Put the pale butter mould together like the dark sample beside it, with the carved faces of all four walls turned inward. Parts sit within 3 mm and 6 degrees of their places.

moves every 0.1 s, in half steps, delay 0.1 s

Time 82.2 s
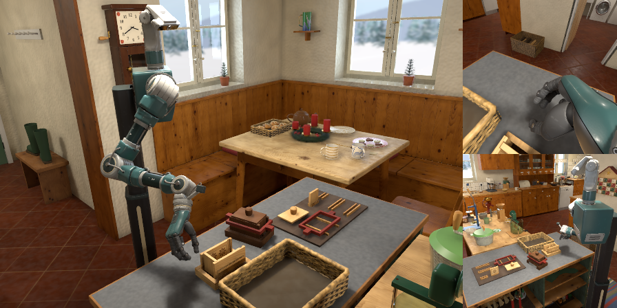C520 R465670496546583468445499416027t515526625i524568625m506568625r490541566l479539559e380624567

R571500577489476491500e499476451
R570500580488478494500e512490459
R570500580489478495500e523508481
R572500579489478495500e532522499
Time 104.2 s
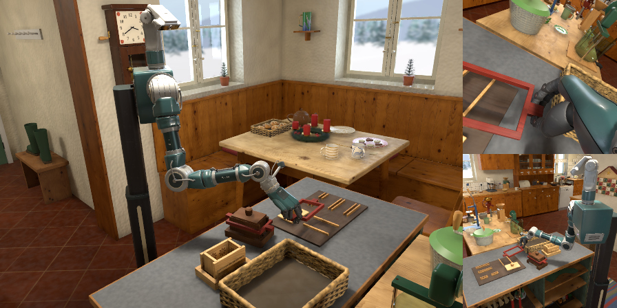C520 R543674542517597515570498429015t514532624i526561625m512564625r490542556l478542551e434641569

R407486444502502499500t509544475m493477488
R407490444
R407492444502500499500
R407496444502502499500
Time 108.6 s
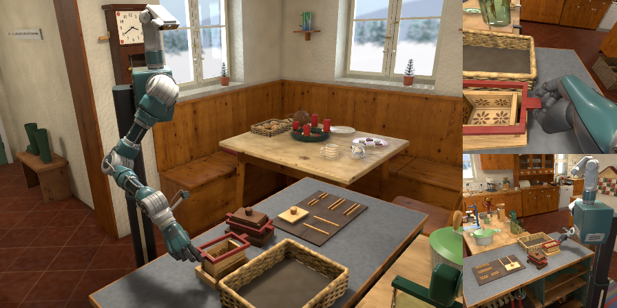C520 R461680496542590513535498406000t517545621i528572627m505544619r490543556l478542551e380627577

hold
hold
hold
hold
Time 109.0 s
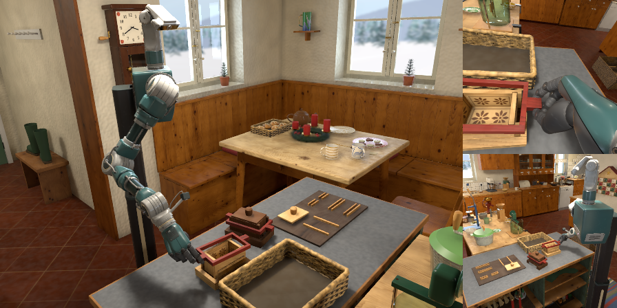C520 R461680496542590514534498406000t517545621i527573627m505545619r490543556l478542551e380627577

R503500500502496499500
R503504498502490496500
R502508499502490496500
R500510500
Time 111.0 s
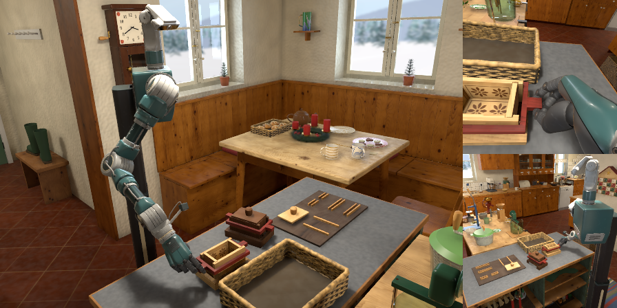C520 R461689495543588517540499408000t517545622i527573627m505546620r490543556l478542551e381627573

R502500503i493467488m501513506
Rt501509496i496483496m500506503
R500498503t500500499i502500500m500501500
R500498503t500500499i503501500
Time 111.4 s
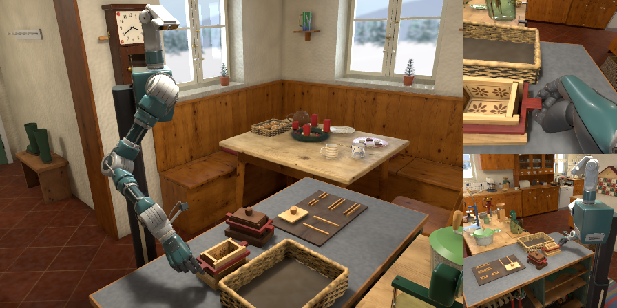C520 R462689495543588517540498408001t517543622i523573627m505546619r490544555l478542551e381627573

R501496502t500499500i502502500m500502501
Rt499499500i500501500m500503501
Rt499497500i501503499m500505501
Rt498487502i499503498m501517504r500500503l500498504
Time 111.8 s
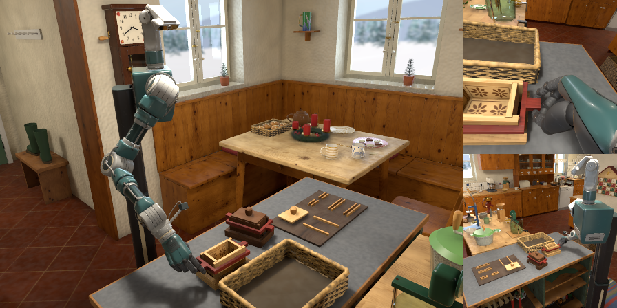C520 R461689495543588517540499408005t517542622i526576628m505547619r490544555l478542551e381627573

Rt498482502i498504498m501524505r500499504l500499503
Rt499484502i498501499m501526505r500497507l501498506
Ri498498500r500499504l500500503
Ri499496500m500503501r500497504l500500503
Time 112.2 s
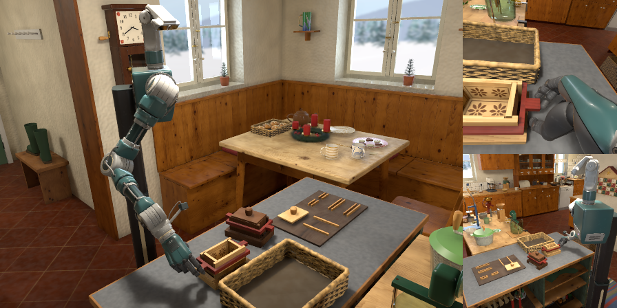C520 R461689495543588517540499408037t515524624i525580626m506573625r490541561l478540556e381627573

R502484503i499495500m500497500r500498503l500500502
R502456503t500499500i500495500r500499503
R500452503e475476483
R500474500r500501501l501500501e464456457
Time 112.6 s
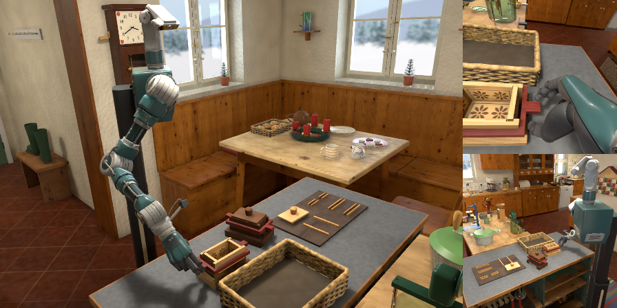C520 R462683495543589517539498408036t515522624i524574626m506573625r490540565l478540558e378624572

Re463440438
R500498500r500500501l500499501e467436435
Rl500499501e474436437
R502498503e483440439
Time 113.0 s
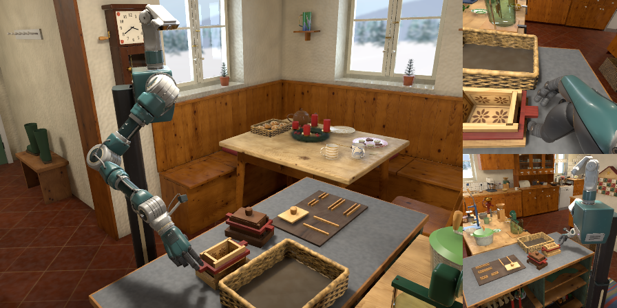C520 R461682495543589518540499408036t515522624i524573626m506572625r490540566l479539559e371611559

R501498502e492444441
R501498502498500501500e497450448
Re500454453
Re504460458
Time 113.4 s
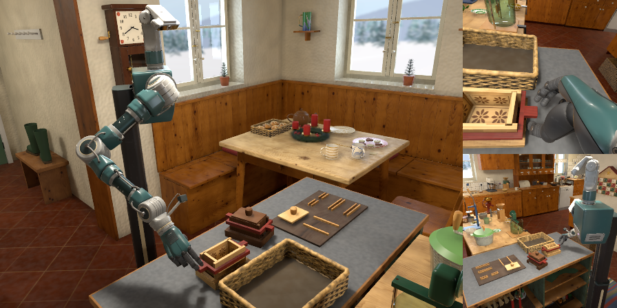C520 R462682495543589517540498408036t515522624i524573626m506572625r490540566l479539560e369601549

Re507464463
R506488508499502498500t500496500i500504500m500504500e502476479
R520460528496506495500t500495500e487504519
R538438549494508492500e479540562
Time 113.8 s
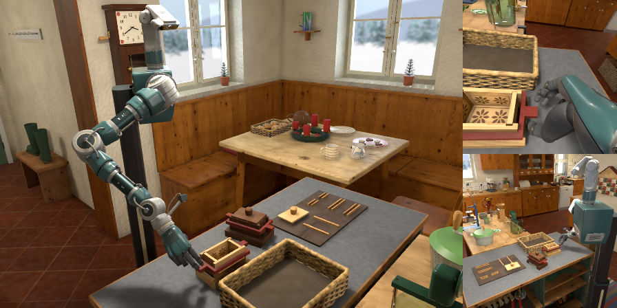C520 R462680496544588516539498408040t515520624i524575626m506574625r490540566l479539560e368597547

R553442570489510488500e491576593
R563460583488514487500m500501500e512594605
R570476585491514487500e530598609
R571484587491512487500e544590604
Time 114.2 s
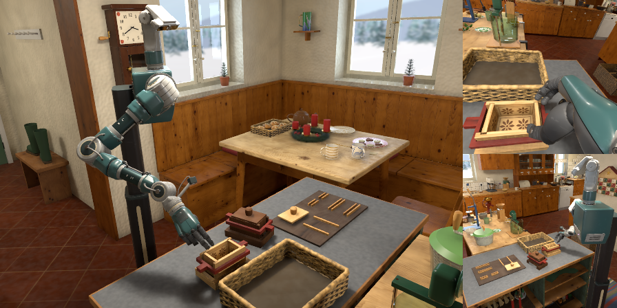C520 R474668511553585505530487405045t515517624i524577626m506577625r490540566l479539560e369615570

R571490587492512486500e545570589
R571492587495512486500e545554569
R571494587496512488500e547544555
R571496587497512490500e547538545
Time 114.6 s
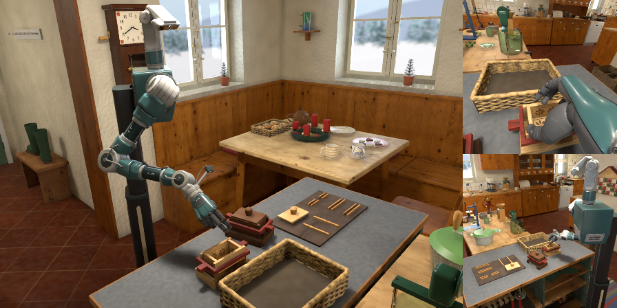C520 R489666528561579496519480404045t515517624i524577626m506577625r490540566l479539560e379628587

R570498585497510490500e548534532
R570498585500510490500e547532518
R570500585501510492500e551530502
R570502585503508493500e557528490
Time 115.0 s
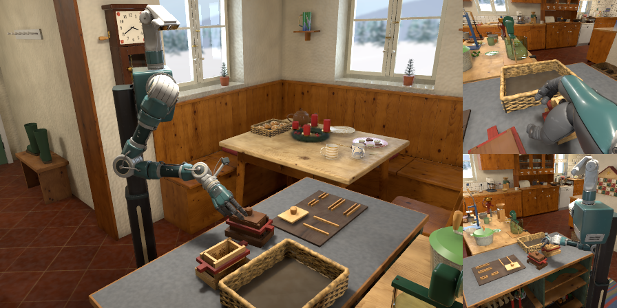C520 R504665546566574490509479403045t515517624i524577626m506577625r490540566l479539560e390635592

R568502584504508492500e563528481
R568504584507508493500e570528474
R568506584508506494500e579526472
R568508584509506496500e587524474
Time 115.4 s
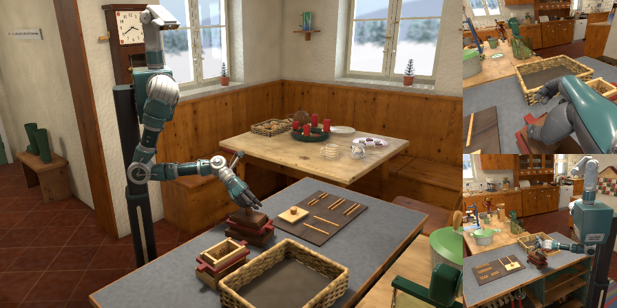C520 R519666564570571488501482402045t515517624i524577626m506577625r490540566l479539560e405641588

R568512584510506497500e594520476
R567516582512504499500e599514480
R566520581514504499500e601508486
R562528576514504499500e601502489
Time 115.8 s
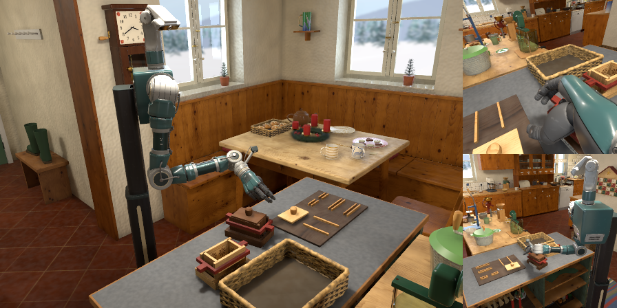C520 R534669582571570490496490401045t515517624i524577626m506577625r490540566l479539560e426645584

R554540567513502501500e592496487
R540544552511502502500e575492488
R522538531e544494495
R508528514
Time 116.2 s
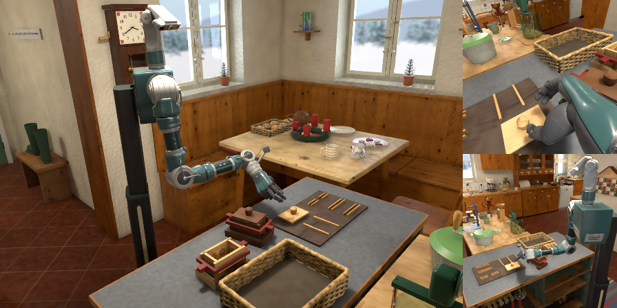C520 R546678595571570494493499400045t515517624i524577626m506577625r490540566l479539560e442644583

R499516506503498500500
R497508502
hold
hold
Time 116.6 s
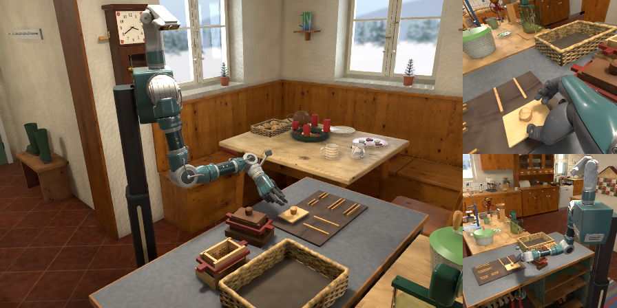C520 R546682595571571496494500400045t515517624i524577626m506577625r490540566l479539560e442644583

hold
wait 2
R496498501
R494496499
hold
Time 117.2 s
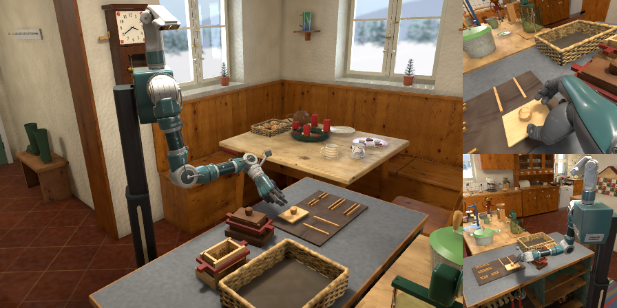C520 R546681595571571496494500400045t515517624i524577626m506577625r490540566l479539560e442644583

hold
R497500502
hold
R506508498
R517520493
R523528488
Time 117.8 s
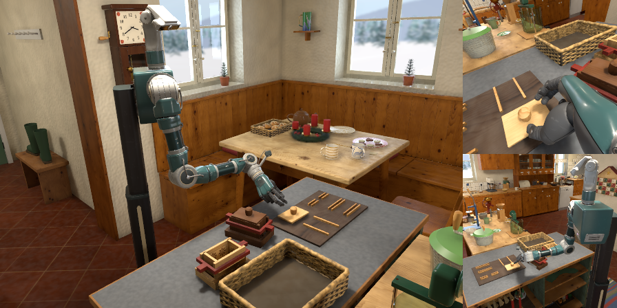C520 R547683595571571496494500400045t515517624i524577626m506577625r490540566l479539560e443643583

R523530488499500498500
R521528492
R518526497
R517524500
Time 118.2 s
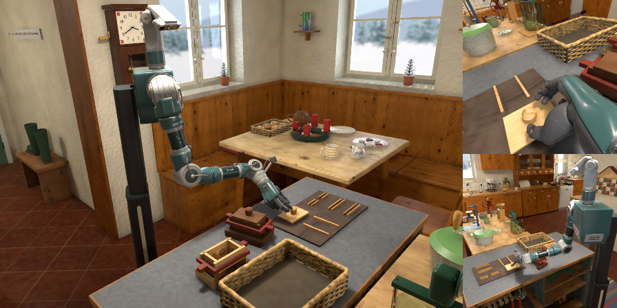C520 R552689592571570495494499400045t515517624i524577626m506577625r490540566l479539560e448643585

R517524500
R513516501
R504506502
hold
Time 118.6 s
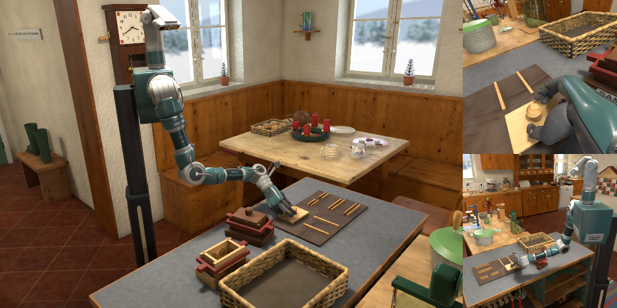C520 R556694592571570495494499400045t515517624i524577626m506577625r490540566l479539560e451642586

Rt500501500i500498500
Rt500505500i500494500m500495500
hold
Rt500504500i500494500m500495500
Rt500504500i500494500m500495500
